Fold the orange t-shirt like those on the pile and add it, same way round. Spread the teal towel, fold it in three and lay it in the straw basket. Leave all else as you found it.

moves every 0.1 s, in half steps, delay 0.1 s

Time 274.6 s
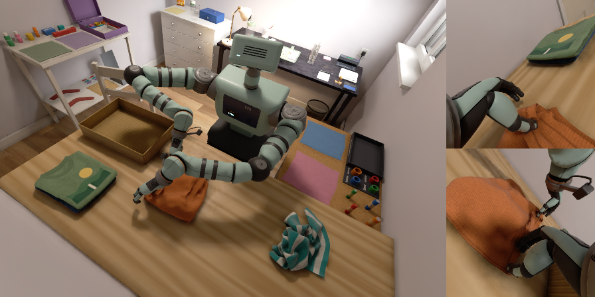C548 R471692397500600500465500406033t513516604i518563605m503562605e420629461 L450687349477597507573513567050t512492605i518429605m503429605e552650364

R502504503
R502504503 L501498502501500502500
hold
L503498500
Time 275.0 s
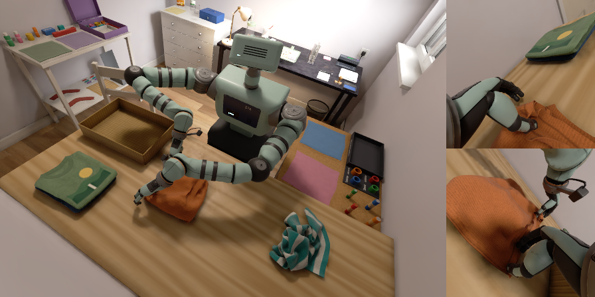C548 R471693397500600499465499406033t513516604i518563605m503562605e420630461 L450689349476597507573513567050t512492605i518429605m503429605e552651364

Rt500500501i500499501
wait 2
R503504500t500502500i500499500 Lt500499500i500501500
R502504499t501508499i500495499m500497500 Lt501494500i499504500m500502500
R499504498t501514497i500491498m500495499 L502496503t500498500i500502500
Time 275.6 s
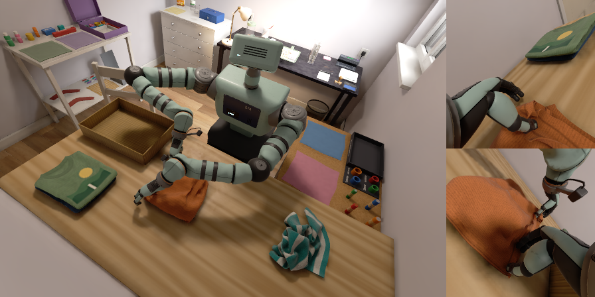C548 R471693396500600499465499406033t513517605i518562606m503562605e420630461 L450689349476597507573513567050t512492605i518429605m503429605e552651364

Rt501519494i500488497m500493498 Lt500497500i500502500
R502504499t501516495i500489497m500494498 Lt500492499i500506499m500504499
R502502499i500492499m500495499 Lt500496500i500505500m500505500
R502500499 L504496502t500496500i500504500m500505500
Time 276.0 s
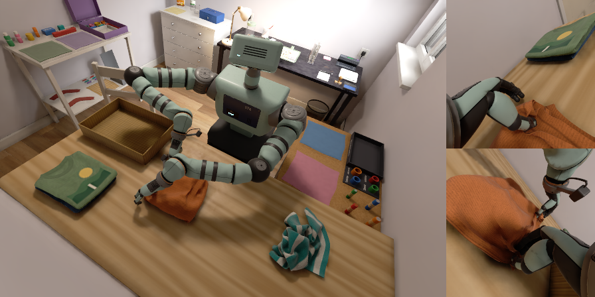C548 R471693396500600500465500406005t514535600i518550602m503555603e420630460 L450689349476597507573513567040t513486604i518435605m503433605e552651364

R502500499t500505499i500495499m500497500 Lt500497500i500504500m500504500
Rt500504499i499496499 L504498502t499500500i500501500m500500501
R502502499t500503500 Lt500495499i500503500m500501500
Rt500502500i500498500 Lt500499500i500501500m500502500
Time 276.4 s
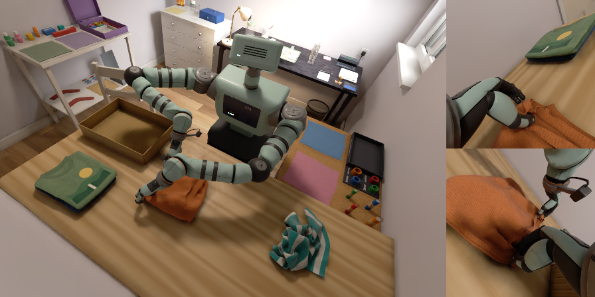C548 R471693395500600500465500406003t514535601i518549603m503552603e420630460 L450689349476597507573513567033t513483604i518438605m503437605e552651364

R500502500t500500501i500499501m500499501 Lm500501500
R500502500t500501500i500498500 Lt500494499i500504499m500503499
Rt500503499i500497499m500498500 L502496503t500499500i500501500m500502500
R502502499t500502500i500498500m500498500 Lt500497500i500503500m500505500
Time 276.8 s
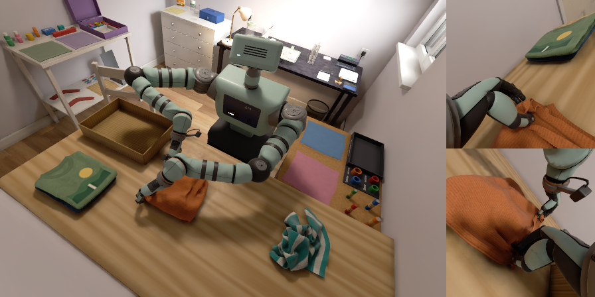C548 R470693395500600500465500406003t513534602i517548603m503551604e420630460 L450689349476597507573513567027t513480604i518441605m503438605e553651364

Rt500500501i500500501m500499500 Lt500499501i500502501
Rt500498501i500501501m500501501 L503498500t500499500i500501500m500501500
Rm500501501 Lt501491498i500505499m500502499
Rt500498501i500502501 Lt501483495i500510497m500505498
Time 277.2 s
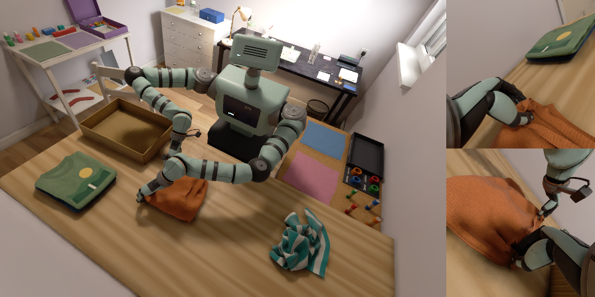C548 R470693395500600500465500406003t513533603i517547604m503550604e420630460 L450689349476597507573513567024t513479604i518443605m504442605e553651363

Lt501482495i500511497m500506498
Rt500498501i500503501 Lm500505499
R501504502 Li499505499m500504500
Rt500498500i500504501 Lt500494498i499506499m500504500
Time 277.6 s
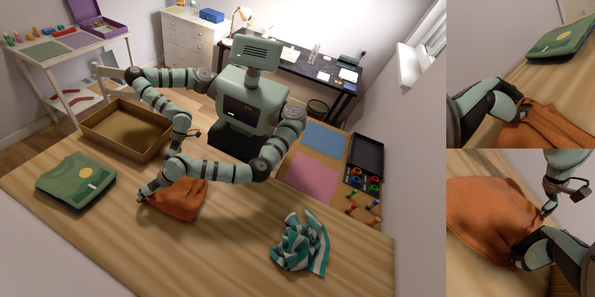C548 R470693395500600500465500406005t513531604i517547604m503551605e420630460 L450689349476597507573513567003t514464601i518451603m504447603e553651363

R500502500t500503500i500502501m500499500
Rt500507498i500499500m500497499 Lt501492497i500508498m500504499
Rt501513496i500495499m500496498 Lt501493498i500507498
Rt501515494i500494498m500495498
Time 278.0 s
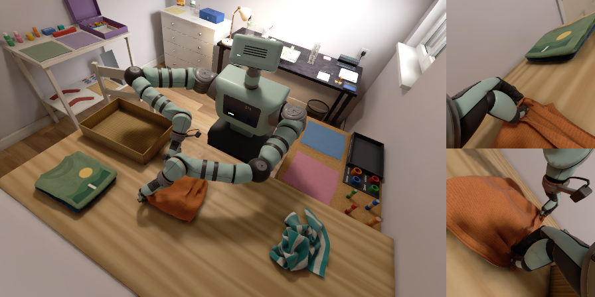C548 R470693394501600500465500406004t513532604i517546603m503550605e420630460 L450689349476597507573513567001t514464601i517451604m503450604e553651363

Rt502515494i500493498 Lt501490497i500509497m500503499
Rt502515494m500496499 Lt501490496m500504499
Ri499492497
Rt502516494 Lt500489496i499510496
R503504500t502516493m501496498 Li499511496
hold
Ri500492497 Lt500489495m501504499
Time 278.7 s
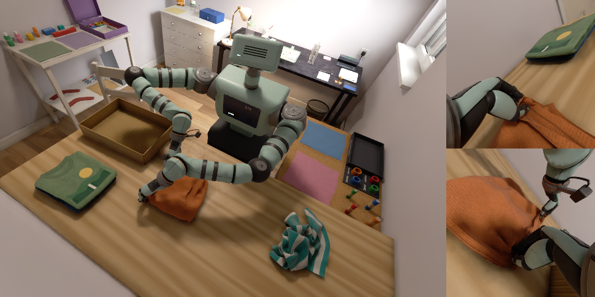C548 R470693394500600500465500406001t513533604i517546604m504547604e420630460 L450689349476597507573513567000t514464602i518451605m503452604e553651363

hold
Lt500488495
Li499512496
Lm500504498
Lm500505498
Li499512495
R503496500 L504490502t500487494
R503482500501498502500 L504478502499500498500
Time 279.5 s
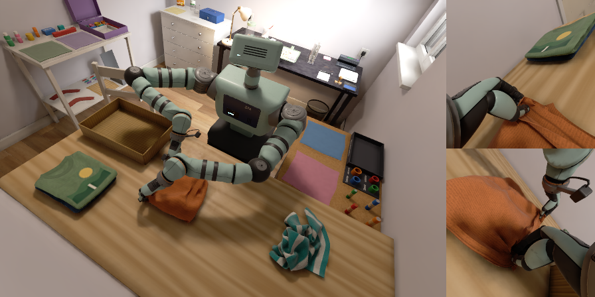C548 R470693394501600500465500406001t513533604i518546604m504547604e420630460 L450689349476597507573513567000t514464603i518452605m504453604e553651363

R507464499501494502500 L507464499
R513448497500492500500 L512452499499502498500
R518440496500492500500 L518446496498504497500
R519440495500492500500 L519446495
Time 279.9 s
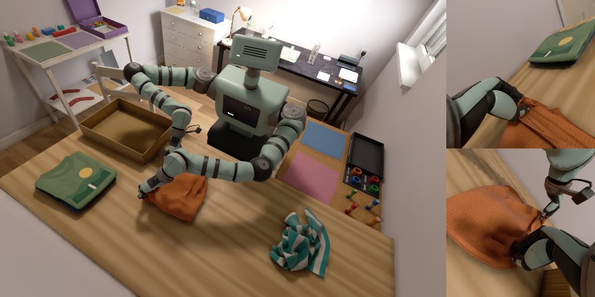C548 R472683393500600500470500405001t513533603i518546604m504547604e421624461 L452680349478597506574513566000t514464603i517452605m504453604e554646362

R524444492500490500500 L521450491498502497500
R529448488500490500500 L526450488e516468488
R535448486500492500500 L532452485499502498500
R539450485500492500500 L536454485499502498500
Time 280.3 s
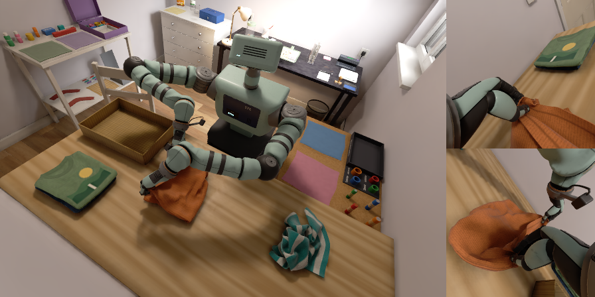C548 R476673391500600500476500403001t514533603i518546604m504547604e422619459 L456670346480598505575513565000t514464603i517452605m504453604e557641360

R543454484500490500500 L541456481498502497500
R543460484500492500500 L541460481498502497500
R545462483500492500500 L541464481499502496500
R545464480500492500500 L542468480
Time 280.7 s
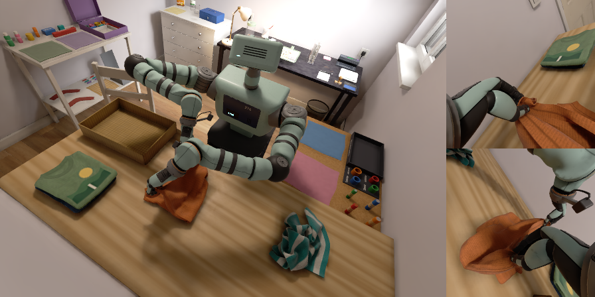C548 R487663387500600500483500401001t514533603i518546604m504547604e428612451 L466661341482598504577512563000t514464603i517452605m504453604e565635355

R545468480500492500500 L542470480499502498500
R544474481499494498500 L541476481
R536480485499496498500 L533482484499502498500
R525486490500496500500 L524486492
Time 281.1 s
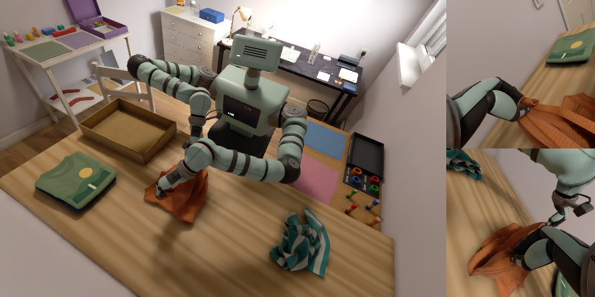C548 R495658383500600500488500401001t514533603i518546604m504547604e433609445 L473657337483598503577511562000t514464603i517452605m504453604e571633353

R516492498 L515490496
hold
R501496502 L501498502499500498500
hold
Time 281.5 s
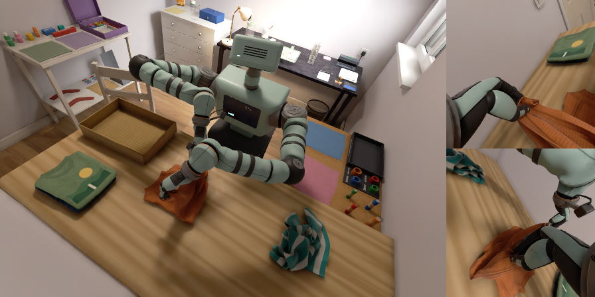C548 R498656382500600501489501401001t514533603i518546604m504547604e435608442 L476655336484599503578511562000t514464603i517452605m504453604e574633352

R501498502
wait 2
R501498502
L500498503
hold
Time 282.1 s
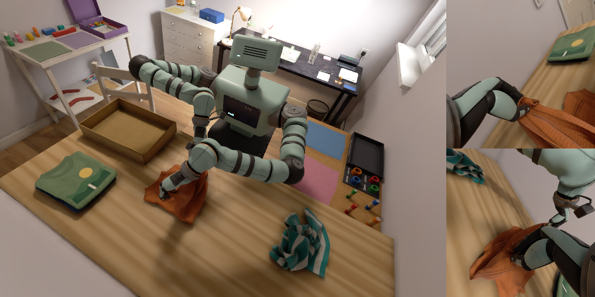C548 R498656382500600501489501401001t514533603i518546604m504547604e435608442 L476655336484599503578511562000t514464603i517452605m504453604e574633352

hold
hold
R515492496498498501500 L516492495
R531486488498496501500 L531486488499502498500
R552482479500494500500 L547484479
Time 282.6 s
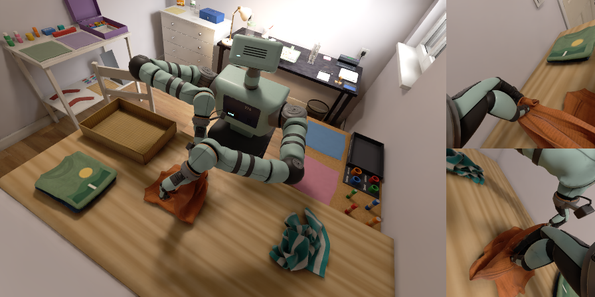C548 R499656381500600500490500401001t514533603i518546604m504547604e437607439 L477655335484599502578511562000t514464603i517452605m504453604e576632352

R565482472500492500500 L558484473499502498500
R569484472500490500500 L564486471499502498500
R568488473499490498500 L564488471499502496500
R566490471499492498500 L562492472499502496500
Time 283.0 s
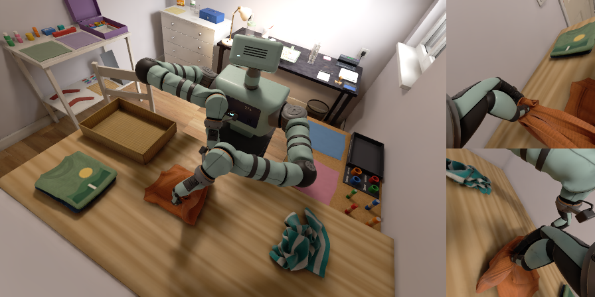C548 R513653374500600501496501400001t514533603i518546604m504547604e448605429 L490652328486599501579511560000t514464603i517452605m504453604e587632350

R565494472499492498500 L559494472498502497500
R566500474499490498500 L561500471498502497500
R568504473498490501500 L561506471
R566510471498490501500 L561510471499502496500
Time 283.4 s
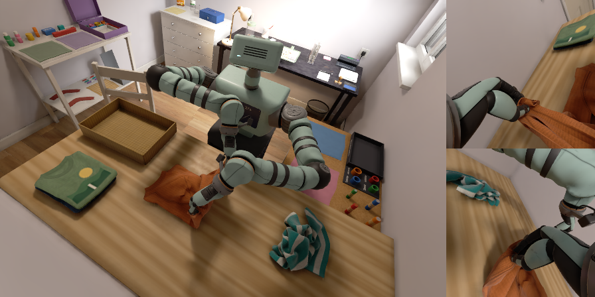C548 R526652368500600501502501400000t514533603i518546604m504547604e457605422 L502652322488599500580510559000t514464603i517452605m504453604e596633349

R566514471499490498500 L561514471499504496500
R562518472499492498500 L558518473498504497500
R559522475499490498500 L555522473498502497500
R559526475499490498500 L555526473498502497500
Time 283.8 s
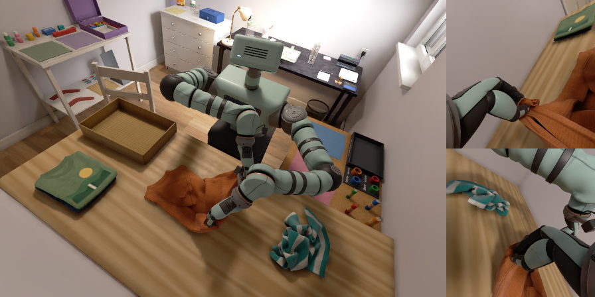C548 R543657360499600501510501401000t514534603i518546604m504547604e473610413 L518657314490600499582509557000t514464603i517452605m504453604e609636351

R559532475499490498500 L555532473498502497500
R557540476497490500500 L553538477499502496500
R552546479497490500500 L548542478498502494500
R543550484499488498500 L541546481496502495500
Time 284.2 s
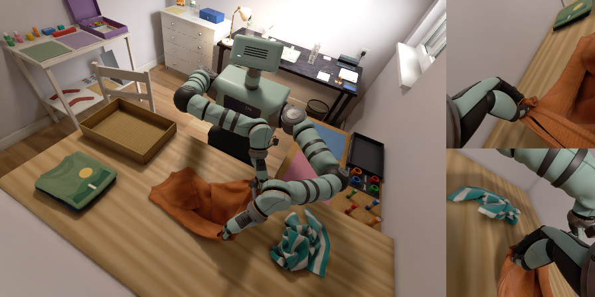C548 R555664355499600501517501401000t514534603i518546604m504547604e483616409 L528664308492600499583507555000t514464603i517452605m504453604e616639352

R536552487499488498500 L535550486498502497500
R531556491499488498500 L529554488498502497500
R528560494499488498500 L523558490498504497500
R520558497497490500500 L518556494499504496500
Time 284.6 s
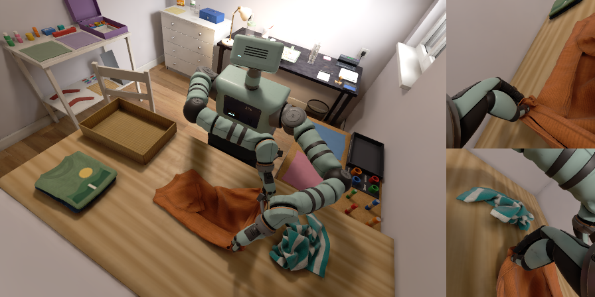C548 R564676351500600501526501403000t514534603i518546604m504547604e491626407 L537676304495600497584506554000t514464603i517452605m504453604e621644354

R514554499497492500500e516532498 L513552497499502496500
R510542503499494498500e514512499 L507540499498500497500
R505526504500494500500e510508500 L504526502
R502512503 L502512503
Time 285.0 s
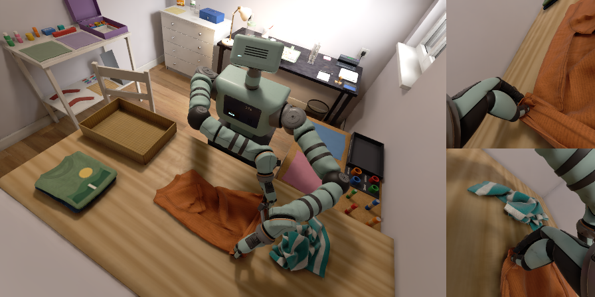C548 R568689350500600500532500405000t514534603i518546604m504547604e494632406 L540688302497600496585505552000t514464603i517452605m504453604e623649355

hold
hold
hold
hold
R498496504 L498496501500502500500
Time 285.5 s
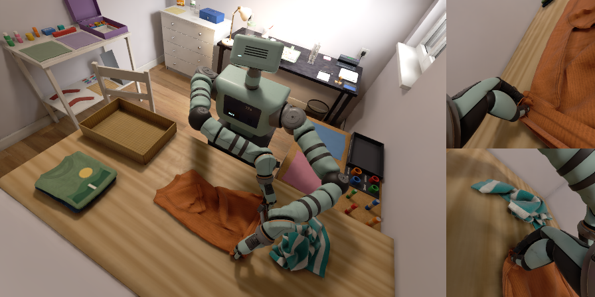C548 R568691350500600500533500406000t514534603i518546604m504547604e495633406 L540690302497600496585505552000t514464603i517452605m504453604e623650356

R496494505 L497496502
hold
hold
hold
hold
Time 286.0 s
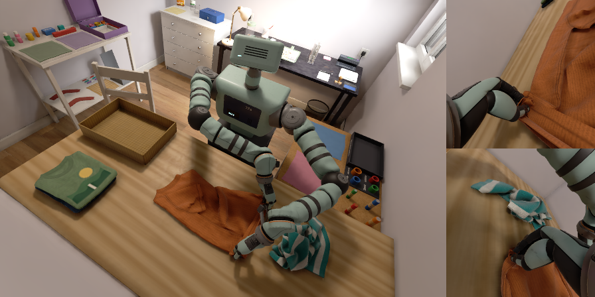C548 R568690350500600500533500406000t514534603i518546604m504547604e494633406 L540690302497600496585505552000t514464603i517452605m504453604e623650355

L500494503501498502500
Re506488501 L500494503504496505500
Rt500511496i499494498m500498500 L501494502507494509500
Rt499501499i500501500m499502501e506490501 L503492500510494510500
R500496503t498492501i500507501m499507501 L503492500510492510500
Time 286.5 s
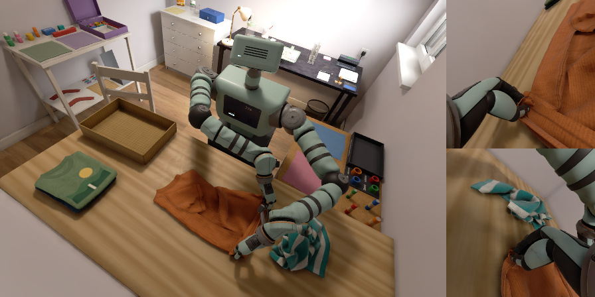C548 R568690350500600500533500406000t514534603i518546604m504547604e495631406 L540690302494600499584506554000t514464603i517452605m504453604e624651356

R498494501t498493501i500505501m500505501 L503492500509492511500
Rt498487501i500511501m500509501 L503492500510494513500
R497494502t500495501i500504501m500503501 L503492500511492511500
R497492502t500492500i500507500m500507500 L503492500511492511500
